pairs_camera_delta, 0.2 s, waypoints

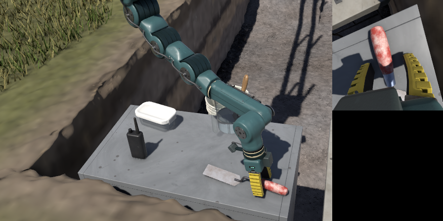R 311 240 1198, 31 83 47, -47 56 -68, 63. Base. Camera 938, -13 -81 -57

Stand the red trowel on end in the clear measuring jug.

position x=+1 y=+4 z=+2 rotation rx=-0.1 ry=+0.1 rz=+0.0 grip=-1
